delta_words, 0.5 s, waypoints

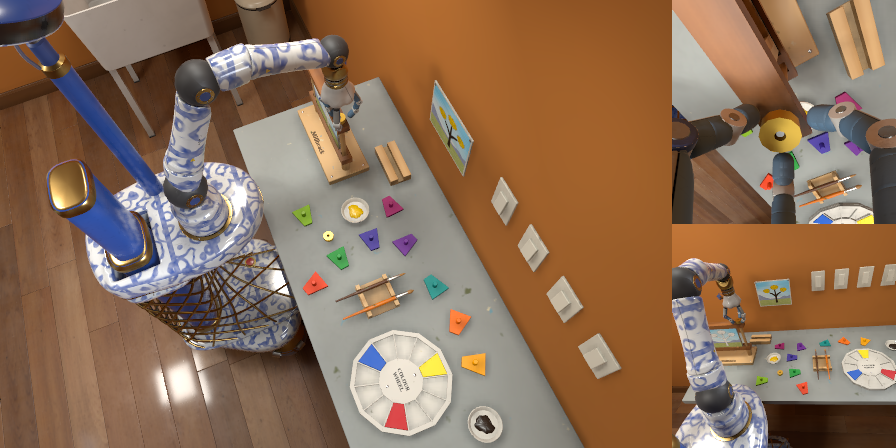R -84 1196 893, 0 100 -1, 79 0 -61, 41, tips 0 -29 147, 24 14 146, -25 14 147. Base. Camera 2285, -7 90 43, 100 8 0

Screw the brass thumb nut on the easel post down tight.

R right 0 ccw 62 open 1t500500500i501500501m501500500 B500500500
